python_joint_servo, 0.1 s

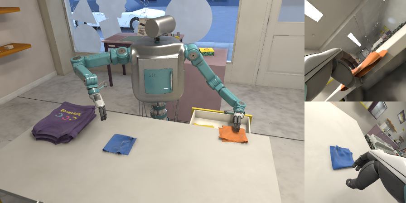R joints 64 83 -61 117 77 -50 12, 471 -351 937, 0 0 -100, 91 41 0, 40, tips 15 19 124, 22 74 125, 4 74 125. L joints -1 36 15 75 137 -43 -105, 502 445 807, 72 -27 -64, -60 23 -77, 39, tips 15 -20 124, 21 -73 125, 4 -74 125. Torso joints 277. Base. Camera 1570 -64 1618, -88 1 -48, 3 100 -4
right.servo_j([1.115, 1.441, -1.066, 2.039, 1.338, -0.881, 0.207])
right.gripper.move(0.040)
right.move_thumb(0.015, 0.019, 0.124)
right.move_index(0.022, 0.074, 0.125)
right.move_middle(0.004, 0.074, 0.125)
left.servo_j([-0.011, 0.625, 0.259, 1.310, 2.391, -0.743, -1.836])
left.gripper.move(0.039)
left.move_thumb(0.015, -0.020, 0.124)
left.move_index(0.021, -0.073, 0.125)
left.move_middle(0.004, -0.074, 0.125)
torso.move(0.277)
base.move(0.000, 0.000, 0.000)

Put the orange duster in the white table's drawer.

right.move_thumb(0.016, 0.019, 0.124)
right.move_middle(0.004, 0.073, 0.125)
left.servo_j([-0.018, 0.626, 0.266, 1.315, 2.392, -0.745, -1.834])
left.gripper.move(0.032)
left.move_thumb(0.015, -0.024, 0.124)
left.move_index(0.021, -0.069, 0.125)
left.move_middle(0.004, -0.069, 0.125)
